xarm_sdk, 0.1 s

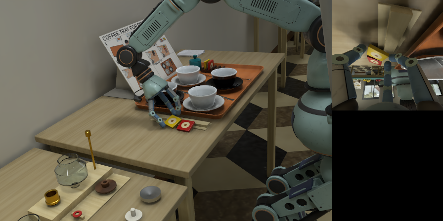R 403 212 794, -56 -7 -83, -32 -90 29, 40, tips 0 -61 147, 11 6 146, -10 6 147. Base. Camera -157 1152 1305, 49 -77 -41, -87 -49 -11
arm.set_servo_cartesian([403.2, 211.6, 794.4, 160.6, 28.9, -29.0])
arm.set_gripper_position(242)
arm.move_thumb(0.0, -60.9, 146.8)
arm.move_index(10.6, 5.7, 146.5)
arm.move_middle(-10.0, 6.2, 147.0)
base.move(0.0, 0.0, 0.0)

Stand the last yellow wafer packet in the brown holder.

arm.set_servo_cartesian([403.0, 211.5, 795.2, 160.6, 28.9, -29.0])
arm.set_gripper_position(241)
arm.move_thumb(0.0, -61.5, 146.8)
arm.move_index(11.1, 5.6, 146.5)
arm.move_middle(-9.9, 6.2, 147.0)
base.move(0.1, 0.0, 0.0)
